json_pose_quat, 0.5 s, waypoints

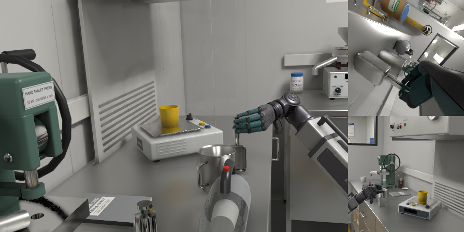R 316 -425 998, 85 -49 -17, 51 86 3, 12, tips 16 34 122, 22 61 122, 4 60 123, -12 60 120, -27 58 108. Camera 1062 494 1315, -48 -85 -22, -86 50 -6
{"arm": {"position": [0.316, -0.425, 0.998], "rotation": [0.625, 0.208, 0.735, -0.160], "gripper": 0.012, "thumb": [0.016, 0.034, 0.122], "index": [0.022, 0.061, 0.122], "middle": [0.004, 0.060, 0.123], "ring": [-0.012, 0.060, 0.120], "little": [-0.027, 0.058, 0.108]}}

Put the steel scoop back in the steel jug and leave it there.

{"arm": {"position": [0.302, -0.441, 1.009], "rotation": [0.647, 0.247, 0.715, -0.098], "gripper": 0.000, "thumb": [0.018, 0.056, 0.112], "index": [0.021, 0.048, 0.119], "middle": [0.005, 0.053, 0.119], "ring": [-0.012, 0.056, 0.118], "little": [-0.027, 0.057, 0.108]}}
